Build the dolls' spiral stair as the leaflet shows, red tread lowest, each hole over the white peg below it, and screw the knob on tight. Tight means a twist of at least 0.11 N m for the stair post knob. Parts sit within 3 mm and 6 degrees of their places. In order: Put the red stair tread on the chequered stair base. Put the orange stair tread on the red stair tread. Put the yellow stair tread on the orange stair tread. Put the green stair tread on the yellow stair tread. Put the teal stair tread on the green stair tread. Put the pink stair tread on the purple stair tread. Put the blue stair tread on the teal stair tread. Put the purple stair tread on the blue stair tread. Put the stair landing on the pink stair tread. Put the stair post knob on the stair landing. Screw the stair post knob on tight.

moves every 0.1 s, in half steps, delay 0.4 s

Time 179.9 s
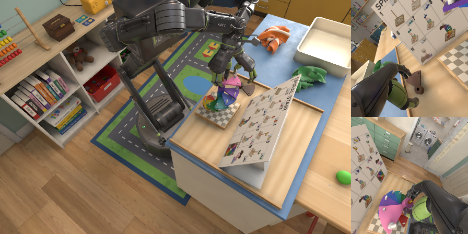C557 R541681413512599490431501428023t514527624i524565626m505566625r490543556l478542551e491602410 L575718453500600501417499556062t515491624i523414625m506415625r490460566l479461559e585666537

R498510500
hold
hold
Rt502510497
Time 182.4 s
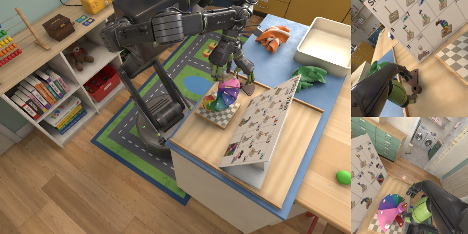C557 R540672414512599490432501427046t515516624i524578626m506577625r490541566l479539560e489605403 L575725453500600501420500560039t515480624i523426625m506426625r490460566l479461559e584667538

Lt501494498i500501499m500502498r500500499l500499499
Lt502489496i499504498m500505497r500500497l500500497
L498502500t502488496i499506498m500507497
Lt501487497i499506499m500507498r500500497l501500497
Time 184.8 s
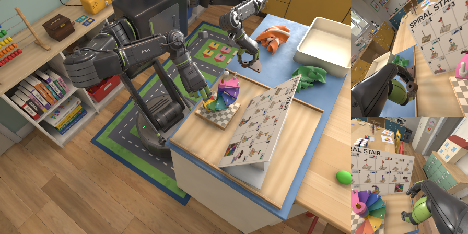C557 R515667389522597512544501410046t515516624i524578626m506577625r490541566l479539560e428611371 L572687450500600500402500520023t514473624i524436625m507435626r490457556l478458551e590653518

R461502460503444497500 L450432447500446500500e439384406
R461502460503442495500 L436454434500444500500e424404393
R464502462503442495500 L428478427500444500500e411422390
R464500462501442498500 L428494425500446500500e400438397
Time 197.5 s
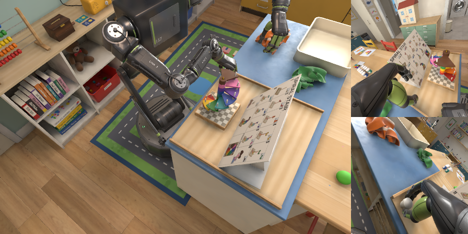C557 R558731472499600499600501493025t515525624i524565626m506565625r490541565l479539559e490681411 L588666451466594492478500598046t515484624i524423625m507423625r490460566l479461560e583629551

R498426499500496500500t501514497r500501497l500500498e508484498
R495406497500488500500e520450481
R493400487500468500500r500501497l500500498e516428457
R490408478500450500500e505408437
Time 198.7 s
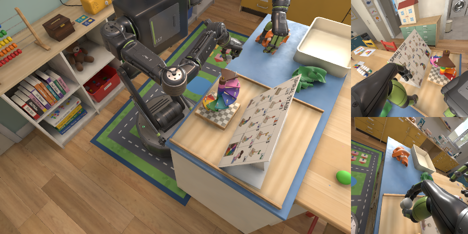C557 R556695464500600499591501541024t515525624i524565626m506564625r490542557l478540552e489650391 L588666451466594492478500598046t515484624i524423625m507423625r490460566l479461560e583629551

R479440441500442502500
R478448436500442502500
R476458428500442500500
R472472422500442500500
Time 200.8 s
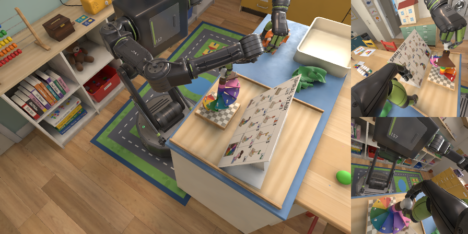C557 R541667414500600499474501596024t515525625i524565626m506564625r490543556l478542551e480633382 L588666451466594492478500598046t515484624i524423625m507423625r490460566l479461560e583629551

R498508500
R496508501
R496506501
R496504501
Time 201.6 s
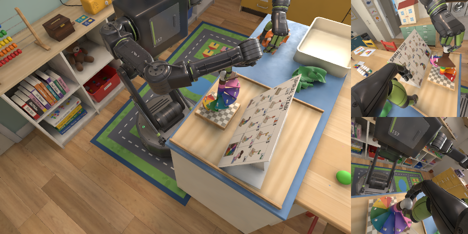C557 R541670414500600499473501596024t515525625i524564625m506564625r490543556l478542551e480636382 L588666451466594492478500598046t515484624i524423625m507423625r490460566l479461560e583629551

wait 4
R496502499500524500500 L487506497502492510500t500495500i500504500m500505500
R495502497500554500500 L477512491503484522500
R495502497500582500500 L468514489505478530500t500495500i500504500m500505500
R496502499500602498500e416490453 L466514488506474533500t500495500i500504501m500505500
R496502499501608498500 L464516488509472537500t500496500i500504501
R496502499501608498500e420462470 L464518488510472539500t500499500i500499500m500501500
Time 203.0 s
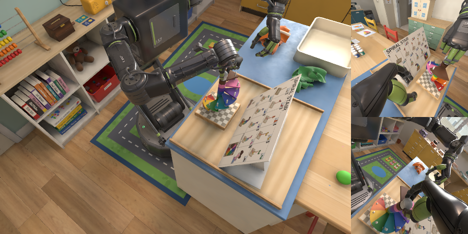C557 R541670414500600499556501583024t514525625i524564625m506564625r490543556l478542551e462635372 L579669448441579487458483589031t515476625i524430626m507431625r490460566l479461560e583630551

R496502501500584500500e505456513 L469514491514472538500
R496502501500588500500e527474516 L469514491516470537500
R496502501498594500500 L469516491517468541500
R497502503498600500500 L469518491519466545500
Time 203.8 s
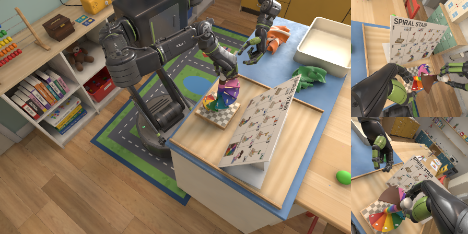C557 R540670413499600501593501464024t515526624i524565626m506565625r490543556l478542551e456615374 L565674442415539465448438559029t515475625i524431626m506431625r490460566l479461560e584631549

R497502503498614500500e575478576 L475520498526466545500e500514500
R499500502498614500500e570518557 L477520498525468541500
R499500502500614500500 L479518499524470537500
R498502499500614502500e549518547 L481518499523474533500
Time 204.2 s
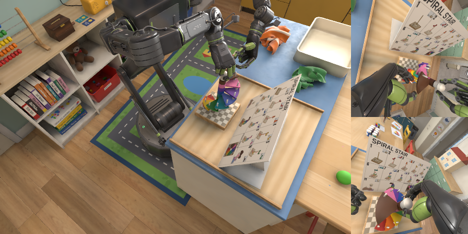C557 R540670413500600501546501411024t515526624i524565625m506564625r490543556l478542551e473608385 L560677440416518449460416536029t515475625i524431626m506431625r490460566l479461560e584633549

R498502499500614502500 L484516500520478530500e500510502
R499500502498600500500 L486512501514482523500
R498500500498556500500 L492508502507490513500
R500500500500518500500 L496504499503498503500
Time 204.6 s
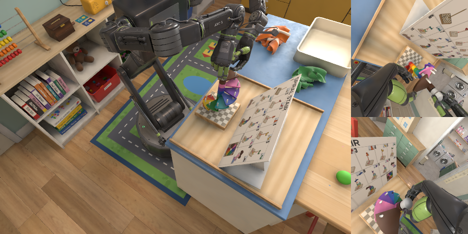C557 R540670414500600500454500411024t515526624i524565625m506565625r490543556l478542551e487611397 L555681439429503430487401509029t515475625i524431626m506431625r490460566l479461560e585635548

hold
hold
R498498500t502509499i499494499m500496499 L498500500
R496496499500496500500t500502500i500499500m500499500
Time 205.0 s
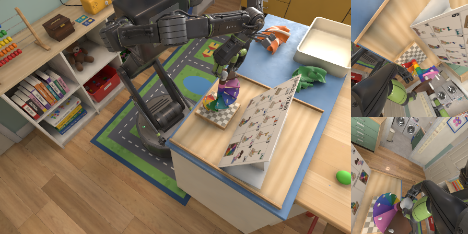C557 R540670414500600499414499449024t515526624i524565625m506565625r490543556l478542551e493610406 L553682439437500423501400500029t515475625i524431626m506431625r490460566l479461560e585636548

R496498499500486500500t500498500i500501500m500501500
R498498499500472500500t500497500i500504500m500504500
R498498499500440498500t500495499i500508499m500508499r500500501l500500501e486500477
R498500499501408498500t500495500m500508500r500499502l501498503e475506459
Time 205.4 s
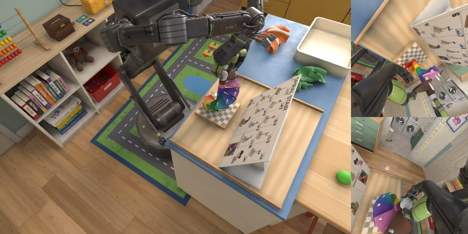C557 R540670414500600500413499450024t515526624i524565626m506565625r490543556l478542551e493609406 L553683439436500423501400499029t515475625i524431626m506431625r490460566l479461560e585636548

R496502501502394500500t500498500i500504500m500505500r500498506l500499503
R496500501500392500500m500501500r500499504l501498505e454474466
R498500500498392500500
R498502500500392500500r500500502l500500503e438482452
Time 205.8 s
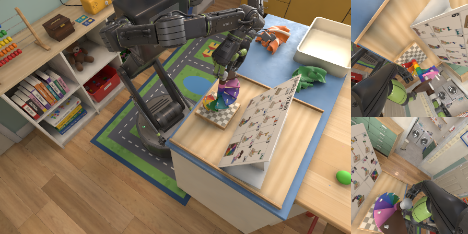C557 R540669413500600499429499430032t515522624i524569626m506569625r490543557l478542551e491609403 L554682439436500423501400500029t515475625i524431626m506431625r490460566l479461560e585636548

R496502501502392500500l500500502e431504437
R496500501500392500500r500500502l500500502
R496502501500392500500r500500502
R498502500502394500500r500500502
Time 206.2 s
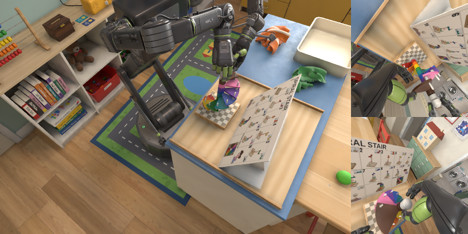C557 R541669413499600500502500400039t515520624i524574626m506573625r490541562l479539556e481606394 L553683439436500423501400500029t515475625i524431626m506431625r490460566l479461560e585636548

R498502500502400500500e426538451
R498502499502404500500r500499501
R496502501502408500500
R498502499502414500500
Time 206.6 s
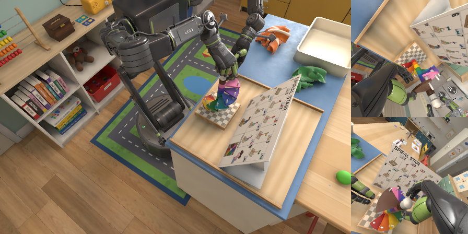C557 R540669414499600499575500433038t515520624i524573626m506573625r490541564l478539559e465609380 L553683439436500423501400500029t515475625i524431626m506431625r490460566l479461560e585636548

R500502498502418500500
R498502499502418500500
R498502500502416500500
R496502501500410500500
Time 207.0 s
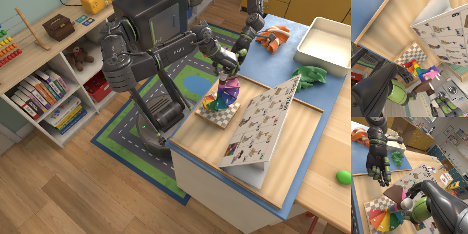C557 R540669414499600499600501509038t515520624i524573626m506573625r490540566l478539559e453618371 L553683439436500423501400500029t515475625i524431626m506431625r490460566l479461560e585636548

R496502501500402500500
R498502500500398500500
R498504500500394500500
R498502500500390500500e591498551
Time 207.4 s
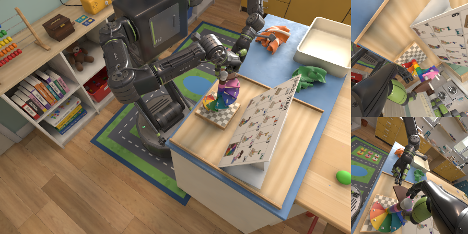C557 R540670414499600500576501565038t515520624i524573626m506573625r490540566l478539559e454629369 L553683439436500423501400499029t515475625i524431626m506431625r490460566l479461560e585636548

R496502501500390500500
R496502501498390500500e583462568
R496504501496390501500e574440574
R498498499496396499500e563420577
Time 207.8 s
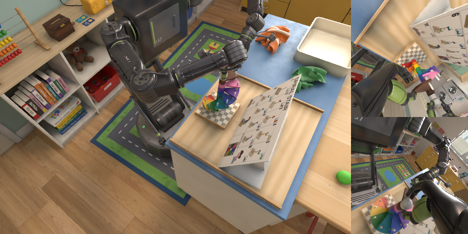C557 R540670414500600500509500600038t515520624i524573626m506573625r490540566l478539559e469637375 L553683439436500423501400500029t515475625i524431626m506431625r490460566l479461560e585636548

R498498499498408500500e543406580
R497500497498418500500e533410580
R495500497498444500500e518442557
R495500497500476500500
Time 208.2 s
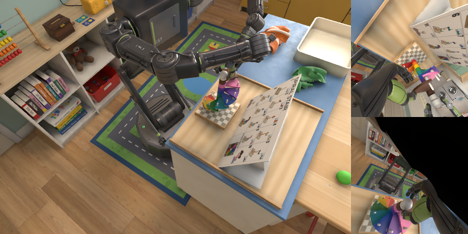C557 R540670414500600500433500574038t515520624i524573626m506573625r490540566l478539559e486630388 L553683439436500423501400500029t515475625i524431626m506431625r490460566l479461560e585636548

hold
hold
R498502500498502499500t500502500i500497500m500498500
R499502504498506499500t500509500i500491500m500492500
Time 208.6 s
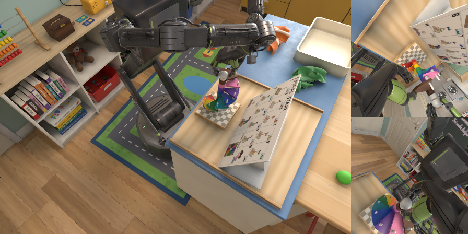C557 R540669414500600500405500533038t515520624i524573626m506573625r490540566l478539559e493614403 L553682439436500423501400500029t515475625i524431626m506431625r490460566l479461560e585636548

R499500504500516500500t500505499i500497499m500498499e498512492
R496500501500530500500t500503500i500495500m500497500e492524475
R495502497500560498500t500499500i500499500m500496500e477536450
R495502497500590498500t500499500i500501500m500496501e458536432
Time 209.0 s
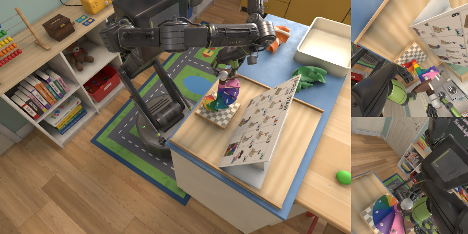C557 R540669413500600499406501533036t515521624i524572626m506572625r490540566l478539559e493613403 L553683438436500423501400499029t515475625i524431626m506431625r490460566l479461560e585636548

R495502497502606500500t500499500m500496500
R496500501502610500500t500504499i499497499m500499499
R498500500500610498500t501509498i499493499m500496498r500501498l501500499e416520426
R498500500500610498500t501515497i499491499m500494498r500500497l501500497
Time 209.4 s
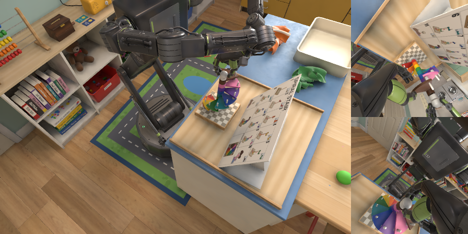C557 R541669414501600498422501563028t515524624i524567626m506567625r490540566l478539559e490618397 L554683439436500423501400500029t515475625i524431626m506431625r490460566l479461560e585636548

R498500500501610498500m499493498e407486449
R498500500501608498500i499493498r500500497
R498500500501606498500i499492498r500500497l500500498e418442486
R498500500500604498500l500500498
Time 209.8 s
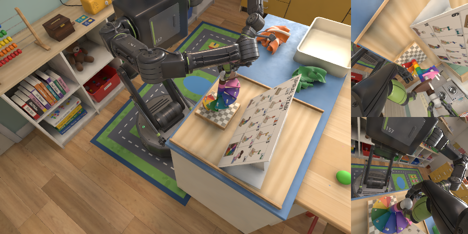C557 R540670414500600498493502600025t515526624i524566625m507566625r490540565l479539559e475622381 L553682439436500423501400500029t515475625i524431626m506431625r490460566l479461560e585636548

R499500502500596498500r500500497l500501498
R499500502501586498500e476390551
R499502502501582498500r500501497l500501498
R499502504500580498500
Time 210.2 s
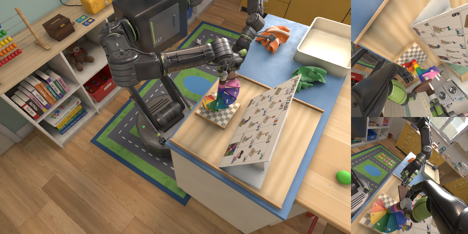C557 R541670413499600499567501574024t515527624i524565625m506565625r491540561l479540555e457615374 L553683439436500423501400499029t515475625i524431626m506431625r490460566l479461560e585636548

R499502504500578500500e537372666
R499502502500580500500t503514497r499501499l500501498
R496502501500582500500e552434691
R496502501500584500500e542474636
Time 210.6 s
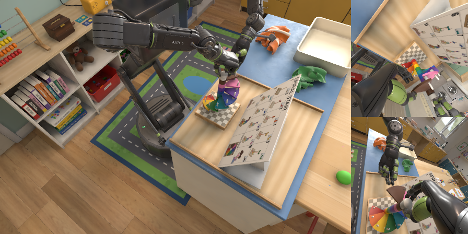C557 R541669413500600499597500526024t514526624i524564625m506565625r491540558l479541553e451592385 L553682438436500423501400500029t515475625i524431626m506431625r490460566l479461560e585636548

R498504500500592500500r500502499e535498572
R498502500500602498500e536514522
R499502502500608498500e546526486
R499502502500610500500e558540467
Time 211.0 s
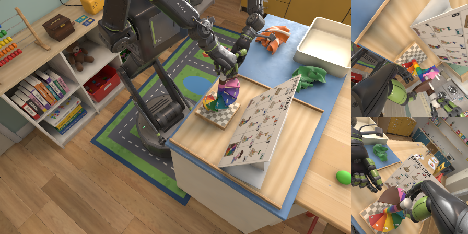C557 R540668414500600499592500461023t514527624i524565626m505566625r490541557l478542551e460570423 L554682439436500423501400500029t515475625i524431626m506431625r490460566l479461560e585636548

R499502502502610501500e567554454
R499502502502608500500e569566446
R498500500500608500500e568578442
R498500500502610501500e563590441
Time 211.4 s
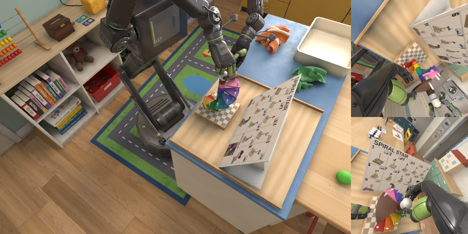C557 R541668414501600499549499413023t515527624i524565626m506565625r490543556l478542551e468572431 L553682439436500423501400500029t515475625i524431626m506431625r490460566l479461560e585636548

R498500500502610501500e558598442
R496502501502606500500e546600445
R494502501502574501500e528572462
R496500501502530501500
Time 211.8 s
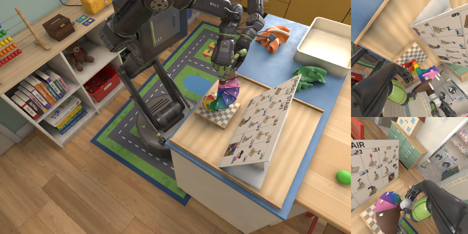C557 R541668413501600499460499408023t514527624i524565626m505565625r490543556l478542551e482586420 L553683439436500423501400500029t515475625i524431626m506431625r490460566l479461560e585636548

R496500501
Rt504513496i498492497m501495498
Rt503511497i498493498m501496498
R496502501t501505499i499497499m500498499
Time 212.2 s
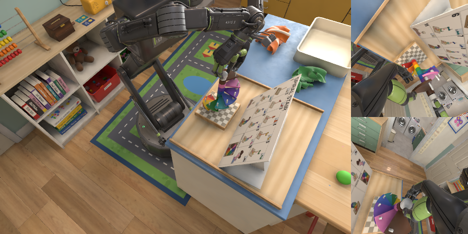C557 R541669413500600499413500450023t514527624i524565626m505565625r490543556l478542551e492604410 L553683439436500423501400499029t515475625i524431626m506431625r490460566l479461560e585636548

R496504501500496500500t499500500i500501500m499501500e500508494
R496502501500488500500t499497500i501503500m499503500e501514487
R496502501500476500500t499496500i500505500m500505500e498516482
R496502499500446500500t500494500i500508500m500507500r500498504l500499503e490518469
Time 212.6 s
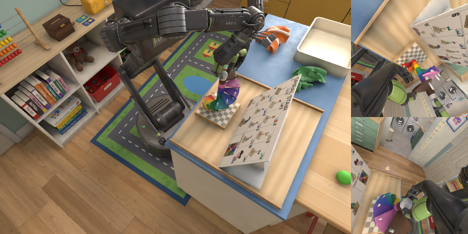C557 R540669413500600499413500450024t515526624i524565625m506565625r490543556l478542551e492605409 L553683439436500423501400500029t515475625i524431626m506431625r490460566l479461560e585636548

R498502499500414500500t500496500i500506500m501505500r500499503e481520455
R498502500500396500500t501498500i500503500r500498507l501498506
R498502500500392500500l500499504
R498500500500392500500i500499500r500500504l500500503
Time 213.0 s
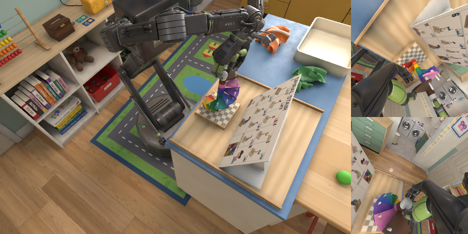C557 R540669414500600499418500442030t514524624i524568625m505568625r490543556l478542551e492607406 L553683439436500423501400500029t515475625i524431626m506431625r490460566l479461560e585636548

R498500500500392500500r500500502l500500502
R496500501500392500500r500500502
R496502501500392500500e425508438
R496502501500392500500l501500501
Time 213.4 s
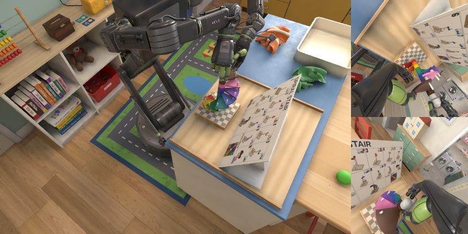C557 R541669414500600500487500401039t515520624i524574626m506573625r490541563l478540557e485608397 L553683439436500423501400500029t515475625i524431626m506431625r490460566l479461560e585636548

R496502501500392500500r500499501e417530442
R498504500502398500500
R498502500502402500500l500499501
R498500499502408500500e453538470
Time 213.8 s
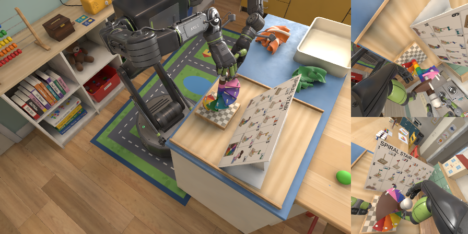C557 R541669414499600499564500423038t515520624i524573625m506573625r490541565l478540558e471608384 L553683439436500423501400500029t515475625i524431626m506431625r490460566l479461560e585636548

R498502499502414500500
R498502499502418500500
R498504499502416500500
R498502500500416500500
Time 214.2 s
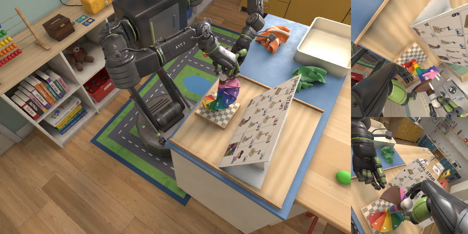C557 R540670414500600499599500489038t515520624i524573625m506573625r490540566l479539559e455616373 L553683439436500423501400500029t515475625i524431626m506431625r490460566l479461560e585636548

R498502500500414500500
R498502500500406500500
R498502500500398500500
R498502500500392500500
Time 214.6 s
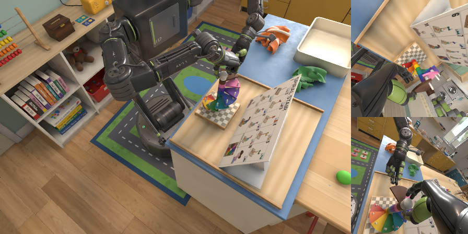C557 R540670414500600499587500550038t515520624i524573625m506573625r490540566l479539560e452626369 L553683439436500423501400500029t515475625i524431626m506431625r490460566l479461560e585636548

R496502501500392500500
R496502501498392500500e591490558
R496502501498390500500e584464565
R498502500498390500500e578442573
